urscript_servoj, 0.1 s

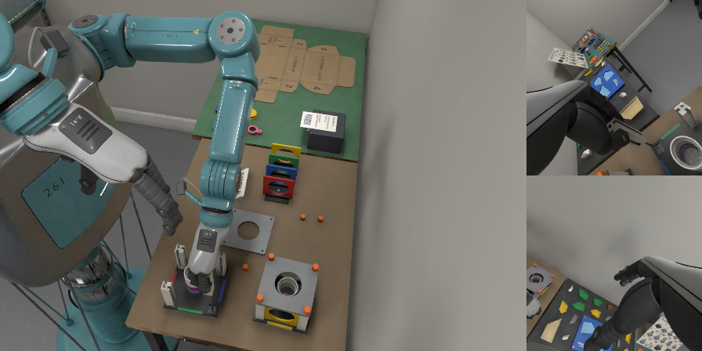R joints 120 31 -60 103 86 -115 68, 413 -138 592, 0 0 -100, 100 0 0, 96, tips 15 -12 123, 21 106 124, 4 106 125. L joints 104 20 -123 102 94 -22 0, 418 -19 193, 0 -1 -100, -20 98 -1, 16, tips 15 -29 124, 21 -60 125, 4 -60 125. Torso joints 389. Base. Camera 663 -356 997, -23 61 -76, 92 39 3
servoj([2.0962, 0.5481, -1.0524, 1.7933, 1.4948, -2.0110, 1.1846]) # right
rq_move(0) # right
set_thumb([0.015, -0.012, 0.123]) # right
set_index([0.021, 0.106, 0.124]) # right
set_middle([0.004, 0.106, 0.125]) # right
servoj([1.8214, 0.3410, -2.1403, 1.7826, 1.6402, -0.3899, 0.0044]) # left
rq_move(213) # left
set_thumb([0.015, -0.029, 0.124]) # left
set_index([0.021, -0.060, 0.125]) # left
set_middle([0.004, -0.060, 0.125]) # left
set_torso([0.389])
set_base([0.000, 0.000, 0.0000])

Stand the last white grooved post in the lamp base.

servoj([1.8109, 0.3367, -2.1473, 1.7767, 1.6247, -0.3810, 0.0126]) # left
rq_move(252) # left
set_thumb([0.016, -0.039, 0.122]) # left
set_index([0.021, -0.053, 0.123]) # left
set_middle([0.004, -0.056, 0.124]) # left
